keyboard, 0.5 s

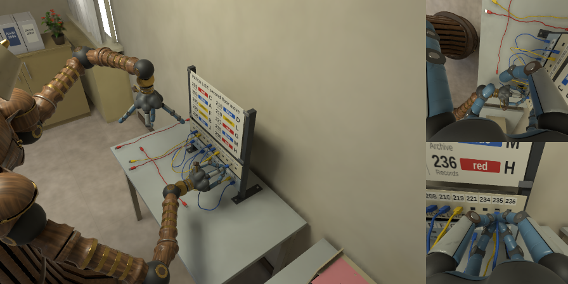R 61 1065 1028, 83 0 56, 42 65 -63, 2, tips 0 -11 177, 12 0 177, 0 11 178, -11 0 177. L -276 851 1111, -1 100 0, 0 0 100, 20, tips 0 20 162, 144 0 159, 0 -20 162, -146 0 157. Base. Camera 2049, 1 65 76, 100 -2 0

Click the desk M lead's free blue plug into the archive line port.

R> d12 w7 x2 L> s1 x1
